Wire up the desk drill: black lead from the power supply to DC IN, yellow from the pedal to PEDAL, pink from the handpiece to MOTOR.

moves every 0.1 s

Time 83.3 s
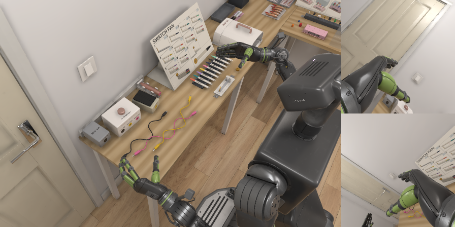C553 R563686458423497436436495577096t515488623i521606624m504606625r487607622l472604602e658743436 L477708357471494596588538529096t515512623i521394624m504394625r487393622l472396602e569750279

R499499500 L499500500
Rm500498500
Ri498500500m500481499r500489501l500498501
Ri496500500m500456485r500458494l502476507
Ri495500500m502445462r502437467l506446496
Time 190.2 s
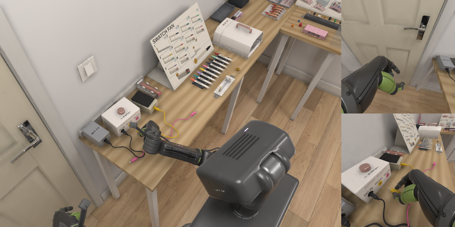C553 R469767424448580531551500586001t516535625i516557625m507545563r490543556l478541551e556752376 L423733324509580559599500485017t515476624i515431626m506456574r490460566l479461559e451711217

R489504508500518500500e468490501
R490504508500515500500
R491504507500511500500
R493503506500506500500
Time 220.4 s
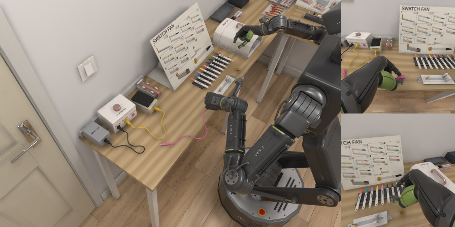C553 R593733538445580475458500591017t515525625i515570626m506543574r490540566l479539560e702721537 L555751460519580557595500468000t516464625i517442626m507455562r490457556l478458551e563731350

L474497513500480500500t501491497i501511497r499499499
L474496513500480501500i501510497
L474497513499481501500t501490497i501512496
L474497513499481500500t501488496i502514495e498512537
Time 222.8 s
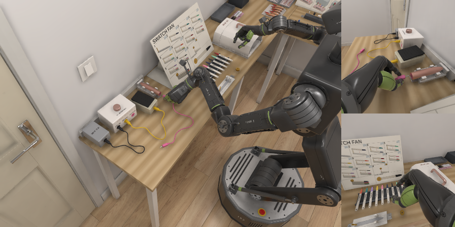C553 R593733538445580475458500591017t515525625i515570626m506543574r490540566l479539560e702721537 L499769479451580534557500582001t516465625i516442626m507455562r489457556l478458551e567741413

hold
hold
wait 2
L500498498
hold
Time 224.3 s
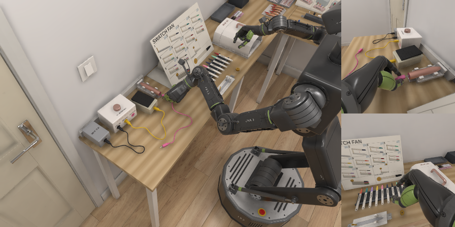C553 R593733538445580475458500591017t515525625i515570626m506543574r490540566l479539560e702721537 L498770481451580534558500582001t516465625i516442626m507455563r490457557l478458551e567739415

L497499501
L497498500
L498498500
Lt502490497
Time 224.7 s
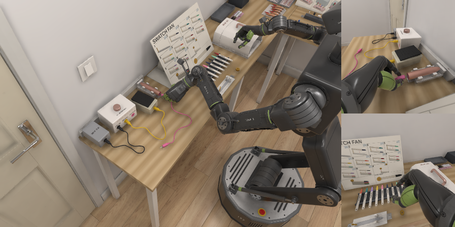C553 R593733538445580475458500591017t515525625i515570626m506543574r490540566l479539560e702721537 L497770481451580534558500582001t515465625i516442626m507455563r490457557l478458551e566739416

L499499500t502488496i502511496r500500499
Lt502486496i502513496
Lt502485495i502515495
Lt503481493i503519492
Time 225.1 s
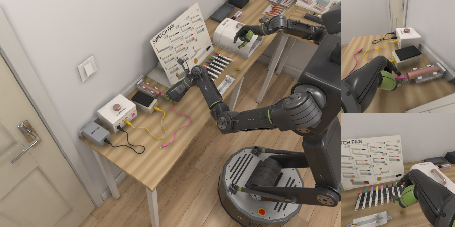C553 R593733538445580475458500591017t515525625i515570626m506543574r490540566l479539560e702721537 L497770481451580534557500582000t515463624i516442626m507455563r490457556l478458551e566739416

L498499501t505473488i506529486
L497499502500499500500t505470486i506531484
L496498503500498500500
L496498504501497500500i506531484
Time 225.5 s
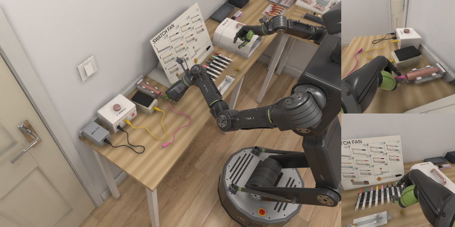C553 R593733538445580475458500591017t515525625i515570626m506543574r490540566l479539560e702721537 L496770482450580533556500583000t514463624i516442626m507455563r490457556l478458551e566737418

L496499504
L495499504500498501500
L495499504
hold
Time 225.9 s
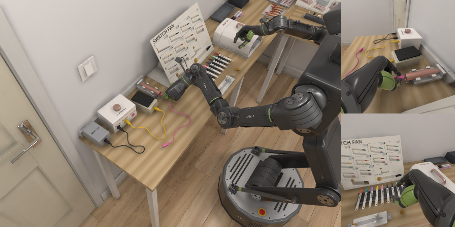C553 R593733538445580475458500591017t515525625i515570626m506543574r490540566l479539560e702721537 L495770483449580531553501585000t512462624i516442626m507455563r490457556l478458551e566736421

L496499503t509471486m500500499
hold
hold
L497499505501499500500
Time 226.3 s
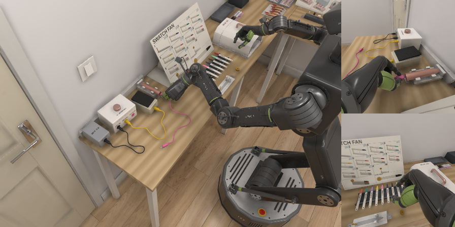C553 R593733538445580475458500591017t515525625i515570626m506543574r490540566l479539560e702721537 L495770483449580531553501585000t512462624i516442626m507455562r490457556l478458551e566736421

L498499506501498500500
L496499505
L495500503501500501500
L494499502501500501500
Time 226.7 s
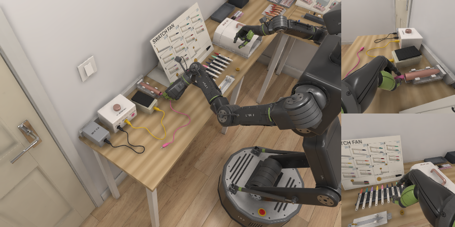C553 R593733538445579475458500591017t515525625i515570626m506543574r490540566l479539560e702721537 L495770483448580530551500586000t513462623i516442626m507455562r490457556l478458551e566735423

Lt510472486
L495498503
L497499503
L498499503
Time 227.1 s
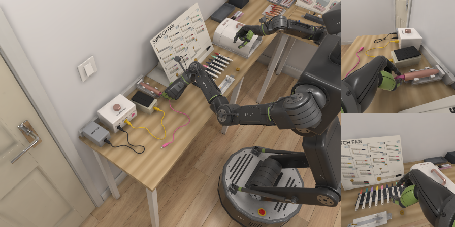C553 R593733538445580475458500591017t515525625i515570626m506543574r490540566l479539560e702721537 L495770484448580530550500586000t514462623i516442626m507455562r490457556l478458551e566734423

hold
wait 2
L497498503
L496498504
L497499502501503500500t510472487
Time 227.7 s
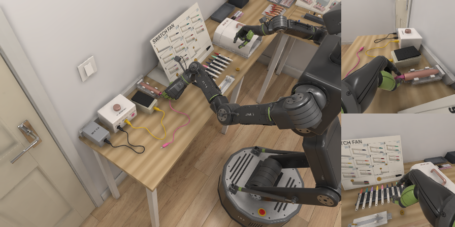C553 R593733538445580475458500591017t515525625i515570626m506543574r490540566l479539560e702721537 L495770484449580530551501586000t514462623i516442626m507455562r490457556l478458551e566734424

L498499500501506501500e496503490
L499499498501507501500
L500499497501507500500
L500499497500505500500
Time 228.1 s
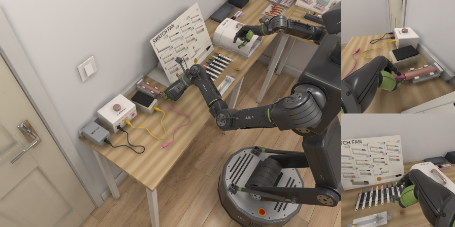C553 R593733538445580475458500591017t515525625i515570626m506543574r490540566l479539560e702721537 L495770483451580535558500581000t517463624i516442626m507455562r490457556l478458551e565736418

hold
hold
Lt505477491i504524489
Lt502492497i501509497
Lt500501500i500499500
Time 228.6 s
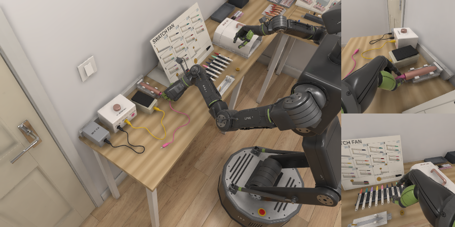C553 R593733538445580475458500591017t515525625i515570626m506543574r490540566l479539560e702721537 L495770483451580535559501581000t517463624i516442626m507455562r490457556l478458551e565737417

Lt500503500i500497500
Lt501504500i500495500
Lt500510500i499490499m500501505r500502503l501502502
Lt499508500i499492499m500501504r500501503l501502505
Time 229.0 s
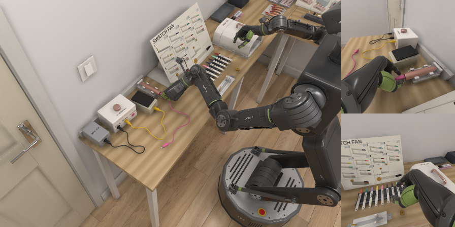C553 R593733538445580475458500591017t515525625i515570626m506543574r490540566l479539560e702721537 L495770483451580535559500581007t517469624i516436626m507455563r490457557l478459551e565737417

Li499496499m500501508r500502507l500501504
Lt499501500m500500506r500500504l500501503
L502496498i500501500m500500503r500500504l500500502
L503492497t499502500i500499500m500500502r500500502
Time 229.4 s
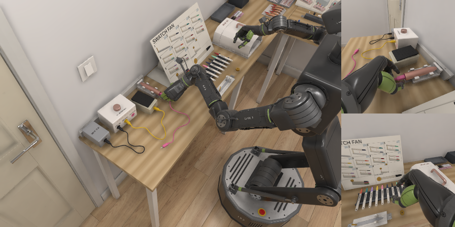C553 R593733538445580475458500591017t515525625i515570626m506543574r490540566l479539560e702721537 L495769483451580535559500581014t515474624i515432625m507456571r490459563l478461556e565737417

L507486493m499500502r500500502l501500502
L511480490
L515476486500504500500m500500502r500500501l500500502
L517475483500508500500m500500502r500501501l500500502
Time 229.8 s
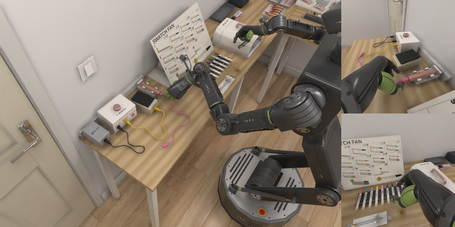C553 R593733538445580474458500591017t515525625i515570626m506543574r490540566l479539560e702721537 L499761480452580536561500579017t515476624i515431625m506456573r490459565l479461558e565739412

L516478481500512500500e495508468
L516480481500515500500r500501501e493506463
L515482480500518499500
L515483480500519499500
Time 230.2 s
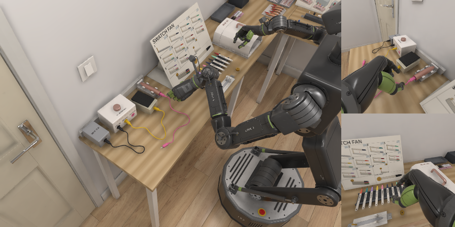C553 R593733538445580474458500591017t515525625i515570626m506543574r490540566l479539560e702721537 L507753472461580546577500564017t515476624i515431625m506457574r490460566l478461560e563742397

L515484481500520500500
L515484481500520500500
L514483481501520500500
L514483481501520500500
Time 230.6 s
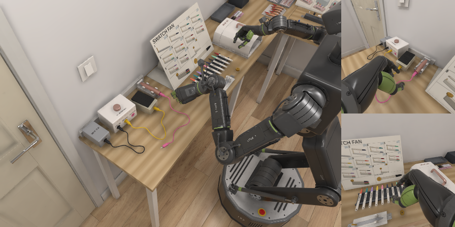C553 R593733538445580475458500591017t515525625i515570626m506543574r490540566l479539560e702721537 L514746464476580555592500539017t515476624i515431625m506457574r490460566l478461560e561741379

L514483481500520500500e494486460
L515483482500519500500e493482460
L515483482500519499500e495481460
L515484482500520499500
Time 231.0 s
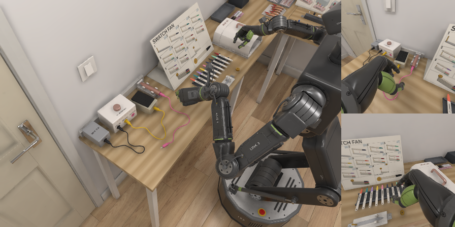C553 R593733538445580475458500591017t515525625i515570626m506543574r490540566l479539560e702721537 L520740458491580559599500515017t515476624i515430625m506457574r490460566l478461560e559735362

L514485483500519500500
L512486485500516500500
L509489489500512500500
L506492493500508500500
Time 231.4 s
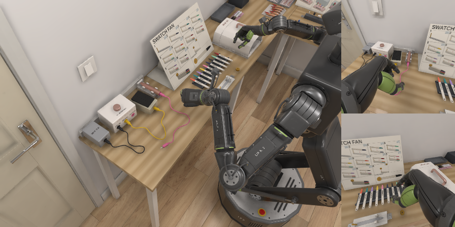C553 R593733538445580475458500591017t515525625i515570626m506543574r490540566l479539560e702721537 L526734451506580559599500489017t515476624i515430625m506457574r490460566l478461560e558726349

L503496497
hold
hold
hold
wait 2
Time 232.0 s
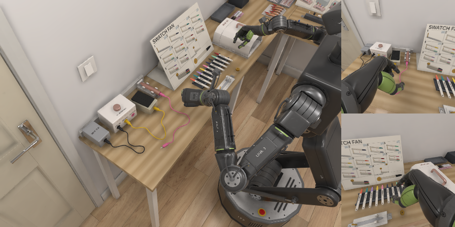C553 R593733538445580475458500591017t515525625i515570626m506543574r490540566l479539560e702721537 L527732450509580559599500484017t515476624i515430625m506457574r490460566l478461560e558725347

B500504500
B501510500
B503518500
B504525500
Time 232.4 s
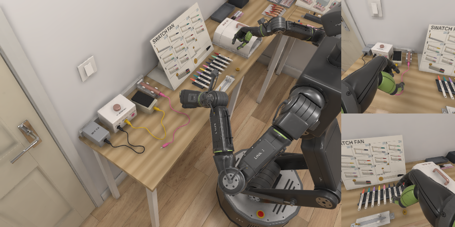C553 R590733534445579474458500591017t515525625i515570626m506543574r490540566l479539560e699721534 L523732447509580559599501484017t515476624i515430625m506457574r490460566l478461560e556725344

B505532501
B506538501
B507545501
B508550500
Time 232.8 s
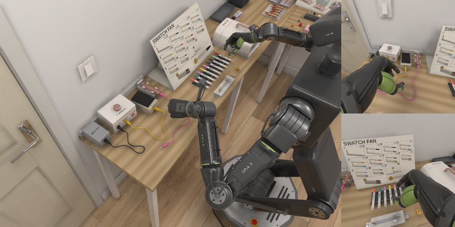C553 R576733522445580474458500591017t515525625i515570626m506543574r490540566l479539560e687721523 L510732434509580559599500485017t515476624i515430625m506457574r490460566l478461560e544725333

B508554500
B509558501
B509562501
B510565501
